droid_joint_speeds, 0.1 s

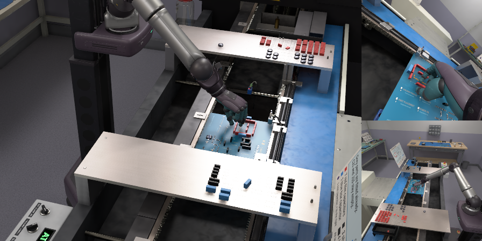R joints 59 61 31 77 9 15 -54, 613 -340 160, 8 1 -100, 99 -6 8, 7, tips 15 32 124, 15 63 125, 6 44 69, -9 41 62, -21 39 56. Torso joints 745. Base. Camera 823 -1840 1196, -22 79 -57, 96 27 1

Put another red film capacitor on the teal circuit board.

[0.00, 0.00, 0.00, 0.00, 0.00, 0.00, 0.00, 0.94, -0.001, 0.015, 0.002, 0.000, 0.000, 0.000, 0.001, -0.003, 0.016, -0.005, -0.001, 0.014, 0.001, -0.003, 0.022, 0.000, 0.000, 0.000, 0.00]
